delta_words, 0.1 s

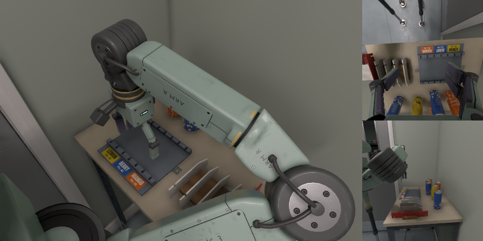R -104 457 376, 0 100 0, -66 0 75, 102. Base. Camera 645, -1 72 69, 100 1 0

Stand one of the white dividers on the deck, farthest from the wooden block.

R right 43 down 26 ccw 1 close 36
